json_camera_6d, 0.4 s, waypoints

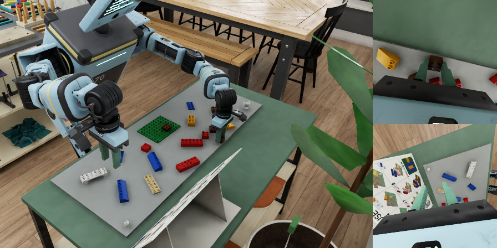R -215 101 933, -6 79 61, -77 -42 48, 39. L 150 58 1449, -4 80 60, -57 48 -67, 30. Base. Camera 938, 4 -80 -60
{"right": {"position": [-0.215, 0.101, 0.933], "rotation": [-0.639, 0.439, -0.631, -0.767, -0.423, 0.483], "gripper": 0.039}, "left": {"position": [0.150, 0.058, 1.449], "rotation": [0.819, 0.373, -0.436, -0.572, 0.477, -0.667], "gripper": 0.030}, "base": [0.000, 0.000, 0.000]}

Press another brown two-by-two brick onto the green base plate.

{"right": {"position": [-0.215, 0.101, 0.934], "rotation": [-0.644, 0.436, -0.628, -0.763, -0.426, 0.487], "gripper": 0.039}, "left": {"position": [0.142, 0.039, 1.435], "rotation": [0.820, 0.372, -0.435, -0.571, 0.477, -0.668], "gripper": 0.000}, "base": [0.000, 0.000, 0.000]}
